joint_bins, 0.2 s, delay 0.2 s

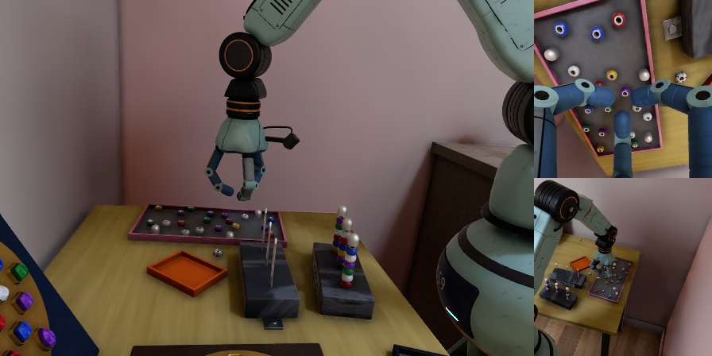R joints 10 26 110 1 37 -67, 437 -83 900, -1 -1 -100, 56 83 -1, 19, tips 0 -18 133, 15 8 133, -15 8 133. Torso joints 271. Base. Camera 343 601 1150, 6 -95 -29, -99 -9 9

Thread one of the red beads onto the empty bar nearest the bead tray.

127 140 110 128 134 157 33 128 128 128 128 128 128 128 128 128 128 128 128 128
